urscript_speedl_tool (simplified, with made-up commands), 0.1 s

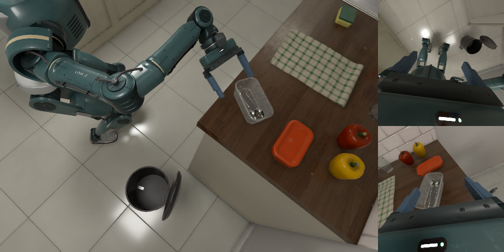R 189 553 354, 58 46 -67, -78 8 -62, 110. L -141 394 664, 0 100 0, 21 0 -98, 110. Camera 1595, 8 93 35, 100 -8 0

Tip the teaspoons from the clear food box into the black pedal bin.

right: speedl(in_tool([-0.065, -0.167, -0.022, -0.55, 0.04, 0.08]), a=5)
right: rq_move(0)
left: speedl(in_tool([0.000, 0.000, 0.000, 0.00, 0.00, 0.00]), a=5)
left: rq_move(0)
